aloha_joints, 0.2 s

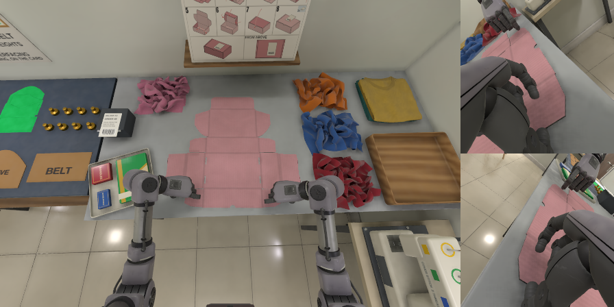R joints -11 11 119 54 -99 -74, 311 -186 810, 0 10 -100, 1 100 10, 25, tips 16 18 109, 23 74 110, 5 43 74, -11 40 66, -27 37 59. L joints -7 6 117 50 -103 -75, 328 171 811, -1 -9 -100, 1 100 -9, 25, tips 16 -19 108, 23 -74 109, 5 -44 74, -11 -40 66, -27 -37 60. Torso joints 483. Base. Head 0 69. Camera 216 0 1570, 36 0 -93, 0 -100 0
[-0.124, 0.106, 2.036, 0.873, -1.795, -1.304, 0.26, 0.016, -0.019, 0.108, 0.023, -0.074, 0.109, 0.005, -0.044, 0.074, -0.011, -0.040, 0.066, -0.027, -0.037, 0.060, -0.191, 0.191, 2.084, 0.946, -1.731, -1.283, 0.26, 0.016, 0.018, 0.109, 0.023, 0.074, 0.110, 0.005, 0.043, 0.074, -0.011, 0.040, 0.066, -0.027, 0.037, 0.059, 0.483, 0.000, 0.000, 0.000, 0.000, 1.200]

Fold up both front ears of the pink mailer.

[-0.128, 0.085, 1.997, 0.840, -1.772, -1.344, 0.26, 0.016, -0.019, 0.108, 0.023, -0.075, 0.109, 0.005, -0.044, 0.074, -0.011, -0.040, 0.065, -0.027, -0.037, 0.060, -0.191, 0.154, 2.045, 0.897, -1.723, -1.326, 0.27, 0.016, 0.019, 0.109, 0.023, 0.075, 0.109, 0.005, 0.043, 0.075, -0.011, 0.040, 0.066, -0.027, 0.037, 0.060, 0.483, 0.000, 0.000, 0.000, -0.002, 1.200]
